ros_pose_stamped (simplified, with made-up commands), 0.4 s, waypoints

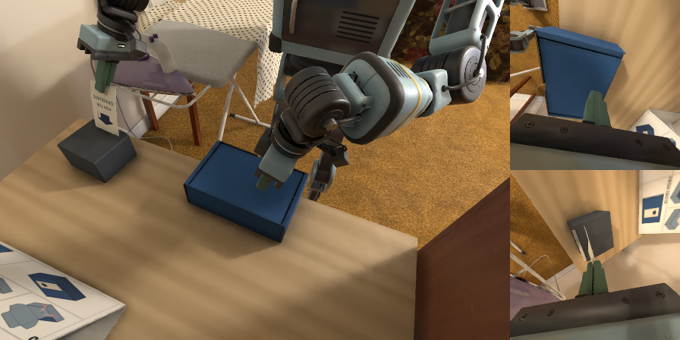R 441 -436 185, 39 -32 -86, 88 -14 45, 0. L 526 -28 131, 5 -27 -96, 99 -7 7, 0. Base. Camera 838 43 565, -60 -17 -78, -33 94 4
right_pose: {position: {x: 0.4412, y: -0.4356, z: 0.1849}, orientation: {x: 0.754, y: 0.603, z: 0.054, w: 0.254}}
right_gripper: {position: 0.0003}
left_pose: {position: {x: 0.5265, y: -0.0282, z: 0.1307}, orientation: {x: 0.729, y: 0.670, z: -0.074, w: 0.119}}
left_gripper: {position: 0.0000}
base: {forward: 0.0000, left: 0.0000, turn_left: 0.000}

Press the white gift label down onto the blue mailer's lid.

right_pose: {position: {x: 0.4482, y: -0.2972, z: 0.2106}, orientation: {x: 0.800, y: 0.532, z: 0.096, w: 0.262}}
left_pose: {position: {x: 0.5269, y: -0.0277, z: 0.1303}, orientation: {x: 0.729, y: 0.670, z: -0.075, w: 0.119}}
base: {forward: -0.0001, left: -0.0001, turn_left: 0.000}
